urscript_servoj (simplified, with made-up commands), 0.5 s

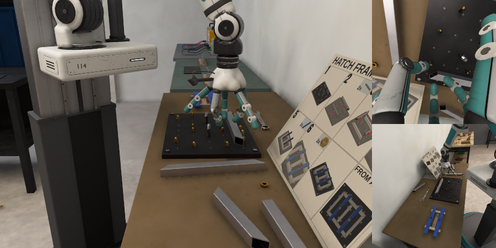R joints -32 31 118 0 32 -70, 452 242 963, 0 0 -100, -19 98 0, 43, tips 0 -30 146, 112 -36 129, 17 24 147, -17 24 146, -112 -36 129. Torso joints 791. Base. Camera 1029 -380 1255, -72 60 -34, 64 77 -1
servoj([-0.5498, 0.5410, 2.0508, 0.0047, 0.5505, -1.2210])
rq_move(186)
set_thumb([0.000, -0.030, 0.146])
set_index([0.112, -0.036, 0.129])
set_middle([0.017, 0.024, 0.147])
set_ring([-0.017, 0.024, 0.146])
set_little([-0.112, -0.036, 0.129])
set_torso([0.791])
set_base([0.000, 0.000, 0.0000])

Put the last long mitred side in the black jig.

servoj([-0.4226, 0.5439, 2.0450, 0.0006, 0.5488, -1.7191])
rq_move(185)
set_index([0.112, -0.036, 0.130])
set_middle([0.018, 0.024, 0.147])
set_ring([-0.018, 0.025, 0.146])
set_little([-0.112, -0.036, 0.130])
